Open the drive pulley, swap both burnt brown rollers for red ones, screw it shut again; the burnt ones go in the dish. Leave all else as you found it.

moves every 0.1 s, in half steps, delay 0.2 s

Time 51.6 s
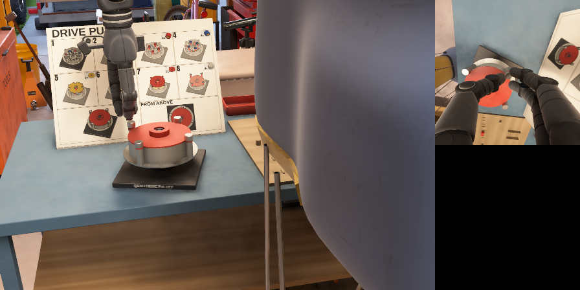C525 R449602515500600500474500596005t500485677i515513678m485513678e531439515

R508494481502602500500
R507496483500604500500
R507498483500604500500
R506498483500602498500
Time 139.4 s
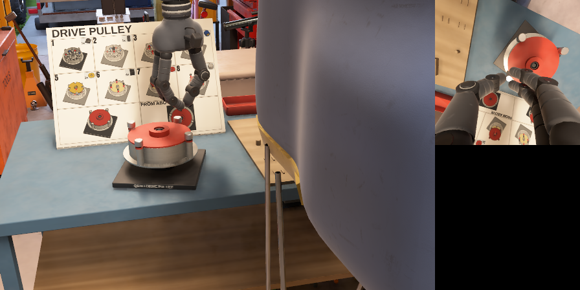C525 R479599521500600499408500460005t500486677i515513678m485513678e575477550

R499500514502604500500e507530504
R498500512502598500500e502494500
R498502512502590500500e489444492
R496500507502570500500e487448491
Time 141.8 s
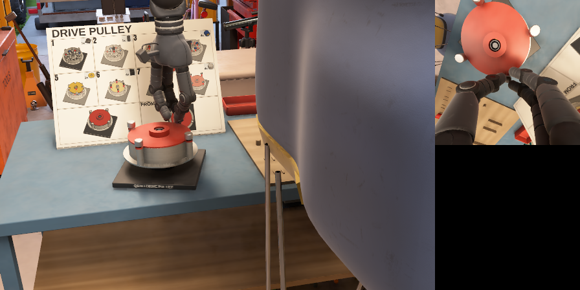C525 R474607523500600500436500577003t500486677i515511678m485512679e571481549

R501500496500478500500t500506498i500499499m500496498
R501500496500462500500t500506498i500499499
R501500496500434500500
R501500496500410500500m500495499e487466491
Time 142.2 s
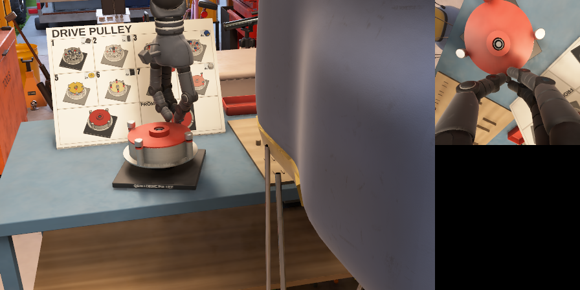C525 R475607523500600500427500568000t500488676i515508677m485511678e570480548

R503500496500398500500
R503500496498396500500
R503500496498396500500e488464489
R504502499500396500500t500504499i500499499m500495498
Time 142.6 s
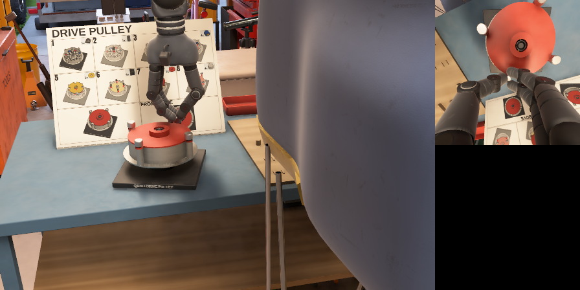C525 R475607523500600500401500510000t500489675i515507677m485510678e568473547

R504502499500396500500t500505498i500498499e483460484
R502502500498398500500
R502502500498398500500t500506498i500498499m500494497e479462482
R502502500498396500500t500506498i500497499m500493497
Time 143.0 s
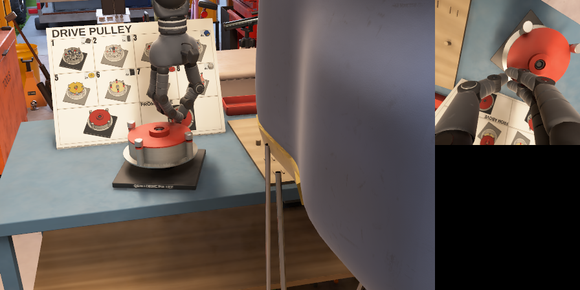C525 R476607523500600500421500439000t500490675i515506676m485510678e565464544

R502502500500396500500t500506498e478462479
R500502502500396500500t500506498i500496499m500492497
R500502502500396500500t500506497i500496498m500491496e476464477
R500502502498396500500t500507497m500490496e469462471
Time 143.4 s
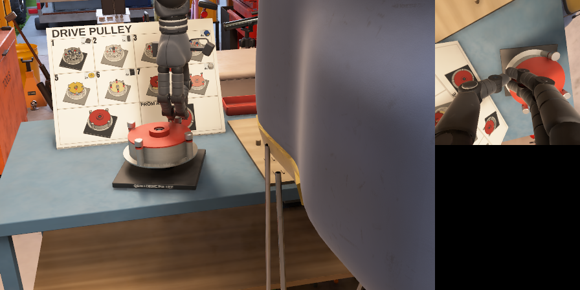C525 R477607524500600500484500401000t500492674i515506676m485510678e561455540

R498502502498394500500i500495498
R498502502500392500500t500508496i500495498m500489495
R498502502500392500500e462466464
R496502501500392500500t500510495i500494497m500488494
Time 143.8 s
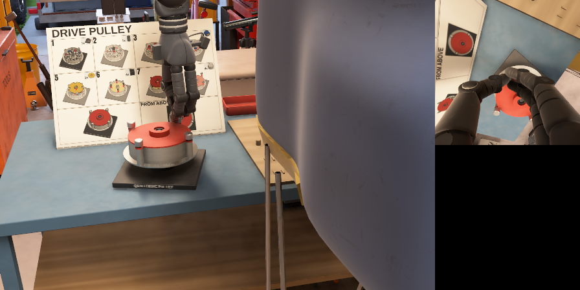C525 R476607525500600500557500418000t500493674i515505676m485510678e555446534

R496502501500392500500e457468459
R496500501500392500500
R496500499502392500500
R496500499502392500500e453474452
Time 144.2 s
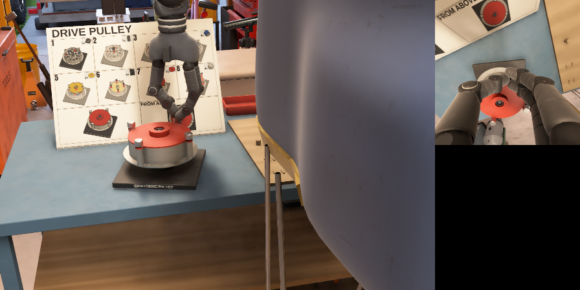C525 R475607525500600499599500483000t500493674i515504676m485511678e548437526

R496500499502394500500
R494500499500398500500
R494500499500400500500e469492469
R496500497502402500500e481500484
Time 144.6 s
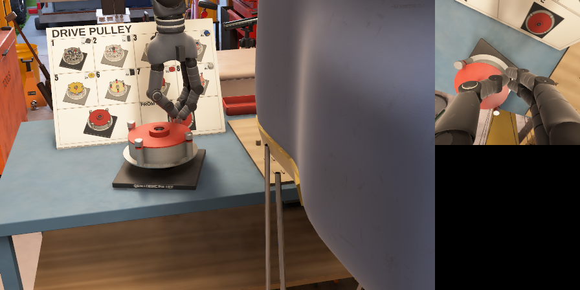C525 R475607524500600500582500557000t500493674i515504675m485510678e539431516

R496500497502402500500e491504496
R496500497500400500500e496506501
R496500497500400500500e496506499
R496500497500414500500e496506499
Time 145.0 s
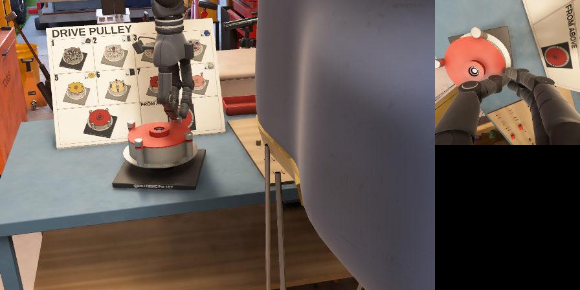C525 R474607524500600500523500597000t500493674i515504675m485510678e535428511

R496500497500450500500
hold
hold
Rm500487494e507510514
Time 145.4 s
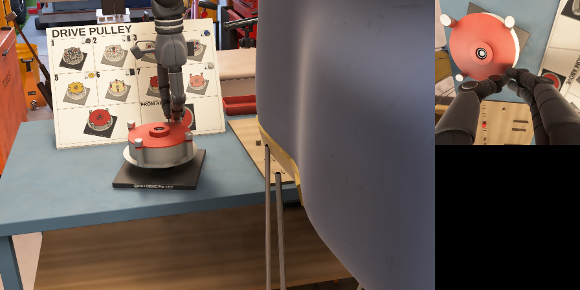C525 R475607523501600499474501597000t500493674i515504675m485510678e534428510

R496498499502506502500t500508496i500496498m500489495e519516528
R496498499502526502500t500501500i500502501m500495498e540532553
R496498501502550500500t500495502i500507502m500501500e555548570
R496498501500576500500t500493502i500508502m500503500
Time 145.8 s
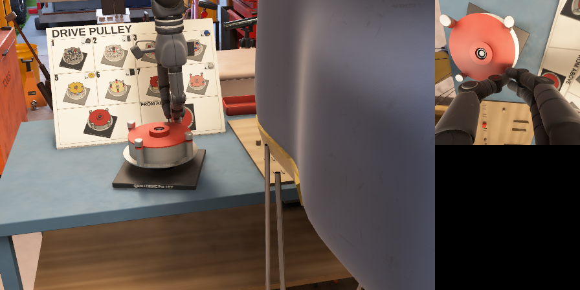C525 R475607523500600500478500598000t500492674i515504675m485510678e536429513

R498498502502598500500t500492503i500506502
R500498500502608500500t500494502
R502498498502608500500
R502498500502606500500t500500501
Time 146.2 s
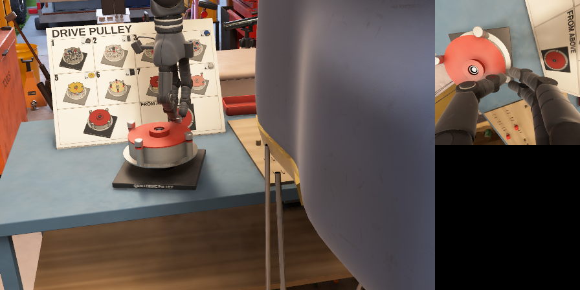C525 R474607524500600500527500596003t500487676i515511678m485512678e547438525

R504500499500606500500t500501500e531546537
R504500499500606500500t500502499
R502498498502606500500
R502498498502606498500
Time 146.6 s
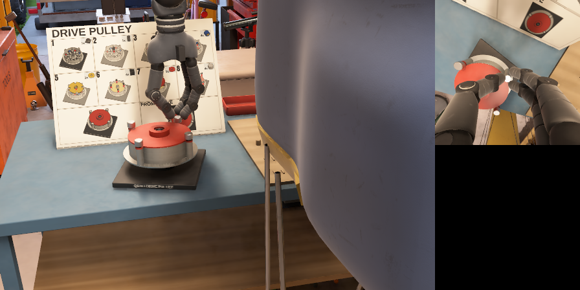C525 R475607525500600500592500540006t500485677i515512678m485513678e555446534

R503498496500604498500e523546525
R503498495500604500500
R503498495502602500500
R503500495502602498500e520544520
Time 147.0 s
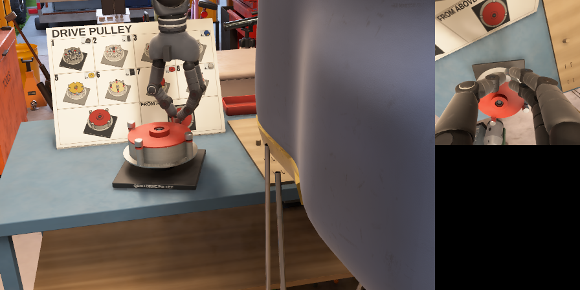C525 R476607525500600499593500464004t500486676i515512678m485513678e562456541

R502500492500602498500
R500500492500602498500e513544515
R499498494502598500500e514542513
R497498493502592500500
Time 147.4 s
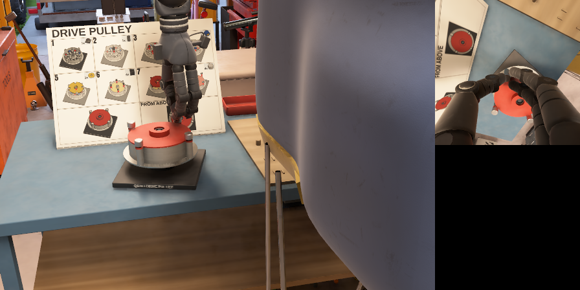C525 R477607524500600499543500410005t500486676i515512678m485513678e567465545

R499498494500586498500e507526507
R497500493500588498500e498516502
R495498493502596500500
R495498493502600500500
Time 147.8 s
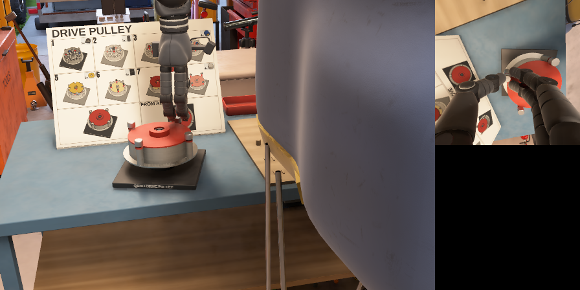C525 R477607524500600500477500403005t500486676i515512678m485513678e570472548

R497498493500602500500e507544507
R495500495500602500500
R495500495500602500500e505540505
R495498495500602498500
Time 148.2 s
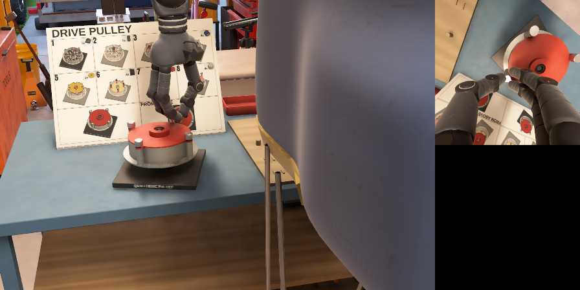C525 R476607523500600500418500443005t500486676i515512678m485513678e572479549

R495498497500602498500
R495500497502602500500e505538503
R494500499502602500500
R494500499502602500500
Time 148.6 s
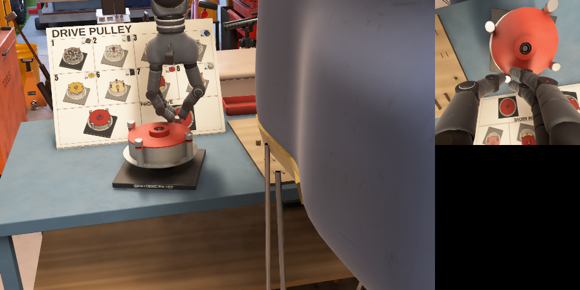C525 R475607523500600500400500506005t500486676i515512678m485513678e573487550

R496502499500594498500
R496500499500560498500
R496500497e496502501
hold
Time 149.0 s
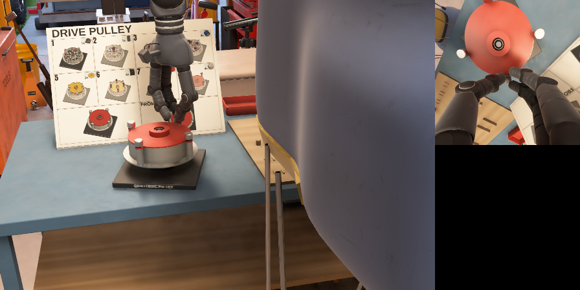C525 R475607523500600500430500571005t500486676i515512678m485513678e574495551

hold
R498498498500498500500t500499500i500495500e498492500
R498500498500494500500e498484502
R499498496500482500500t500501500i500499500e496484499
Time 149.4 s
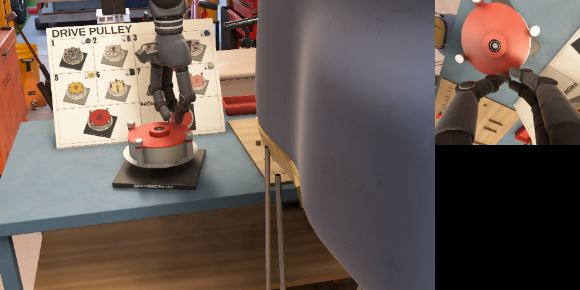C525 R474607523500600500437500578005t500486676i515512678m485513678e574495550

R501498496500464500500t500505498i500498498m500496498
R503498496500436500500e498476500
R503500496500414500500t500504499m500496499
R503498496500402502500
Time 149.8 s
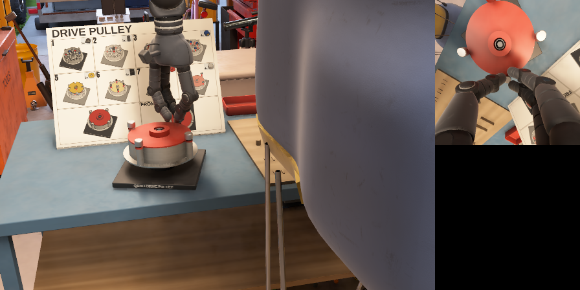C525 R474607523500600500427500568002t500486676i515509678m485513678e573491550

R503500496498398502500e498466498
R505500497498398500500t500503499i500499500
R502500498500400500500t500504499m500497499
R502500498500400500500t500504498i500498499m500496498
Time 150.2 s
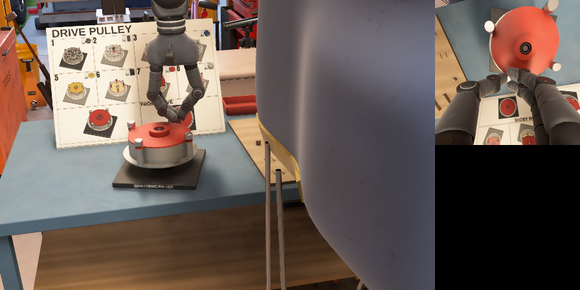C525 R475607523500600500400500497000t500489675i515507676m485511677e572484550

R502500500500398500500t500505498i500498499e491462492
R502500500498398500500t500505498i500498499m500495498
R500500500498398500500t500505498i500497499m500494498
R500500500500398500500t500505498e488462489
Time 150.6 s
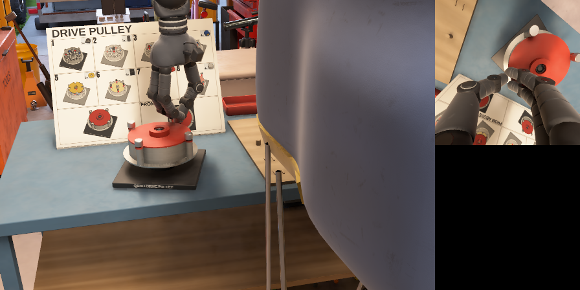C525 R476607523500600500429500430000t500491674i515506676m485511677e570476548

R500500502500398500500t500506498i500497499m500494498
R498500502498398500500t500506497m500493497e481458484
R498500502498398500500t500507497i500496498
R496500501500398502500m500492497
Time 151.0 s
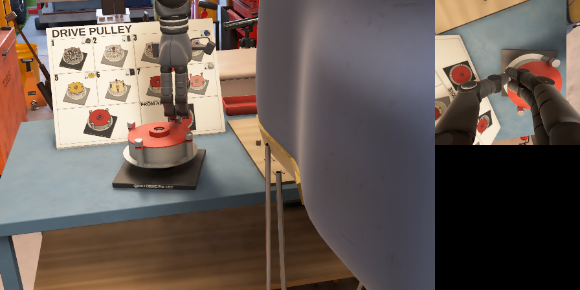C525 R477607524500600500496500400000t500491674i515505676m485510677e567467546

R496500501500400502500t500508496i500495498m500491496e479464482
R494500499500398500500
R494500499500396500500
R492500498500394500500e469464473
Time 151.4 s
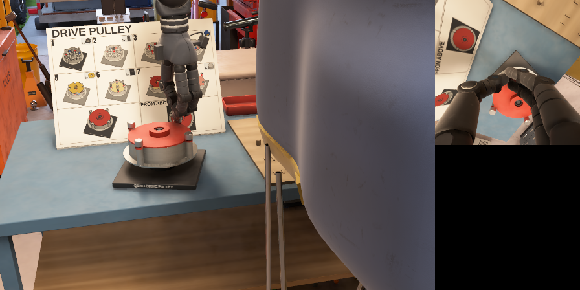C525 R477607525500600500565500424000t500492674i515504675m485511677e563457542

R495500497500394500500e467462471
R493500494500394500500
R495500495500394500500e462466466
R495500495498394500500
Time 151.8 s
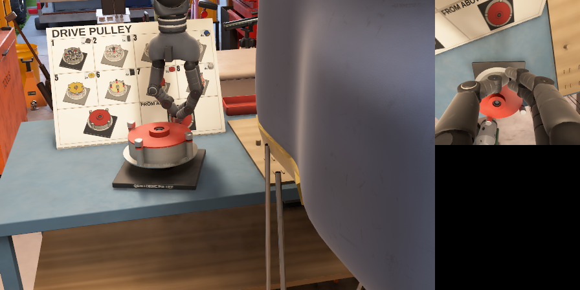C525 R476607525500600500600500491000t500492674i515504675m485511677e557448536

R495500493500394500500
R495500493500394500500e461468461
R495500493500394500500
R497500493500392500500
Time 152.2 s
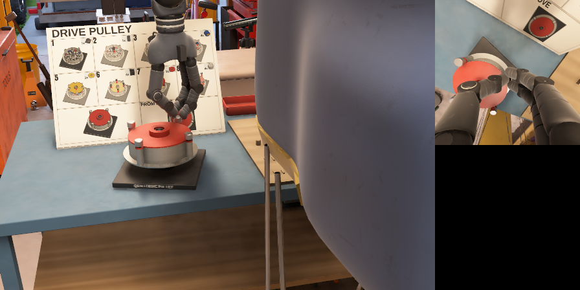C525 R475607525500600500577500564000t500492674i515504675m485511677e550440528

R497500493500390500500e457472452
R500500492498390500500
R500500492498390500500
R499500494500418500500
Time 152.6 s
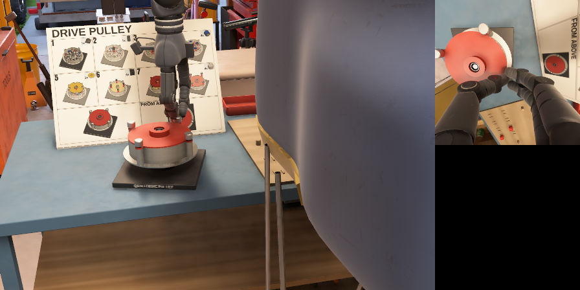C525 R474607524500600500508500600000t500492674i515504675m485511677e541432518

R499500496500462500500
R498500498500490500500
hold
hold
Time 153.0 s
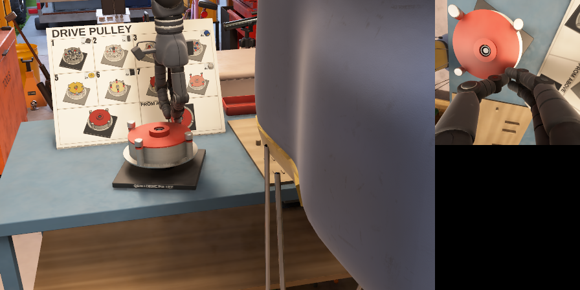C525 R474607523500600500461500592000t500492674i515504675m485511677e535428511

R498498498500504500500t500506498i500498499m500492497
R498498498500506500500t500501500i500502501m500496499e507510514
R498498498500518500500t500496502i500507502m500501500e527524538
R498498500500540500500t500494503i500508503m500502501e552542568
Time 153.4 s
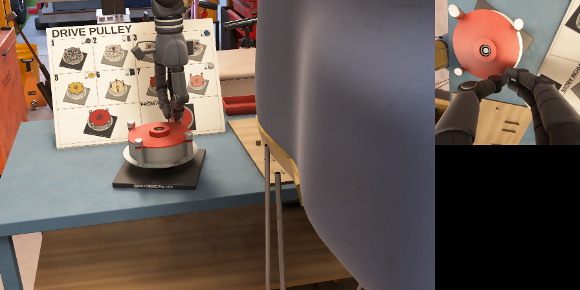C525 R474607523500600500462500592000t500492674i515504675m485511677e535428511

R500498500500568500500t500493503e557550573
R502498502502592500500t500495502m500502501
R502498502502606500500t500498500m500501500
R500496500502610500500i500501500
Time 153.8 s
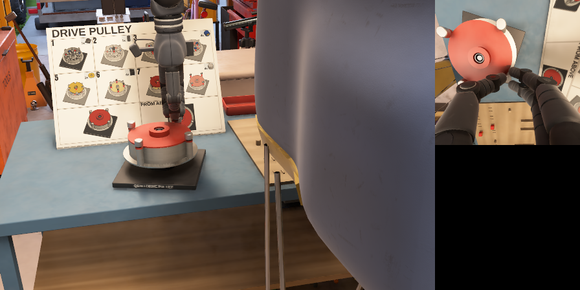C525 R474607524500600499497501600004t500486677i515512678m485513678e544434522

R502498500502608498500t500501500
R502498500500606498500t500501500
R502498500500604500500e532546535
R504498501502604500500
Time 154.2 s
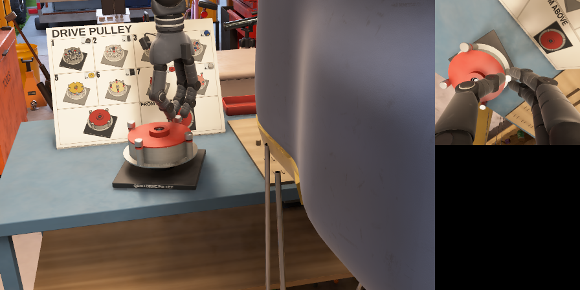C525 R475607524500600500570500572005t500485677i515513678m485513678e552443531

R504498499502604500500
R503498496500604500500e525546528
R503500496500606498500
R503500495502604498500
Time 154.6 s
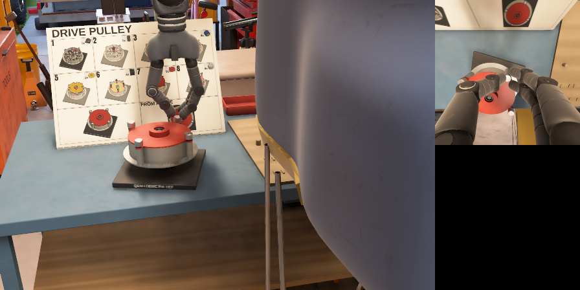C525 R475606525499600500600501503005t500486677i515513678m485513678e560452539

R503500495502602498500
R503498495500600500500m500499500e521544518
R501498494500600500500
R500498492500600498500
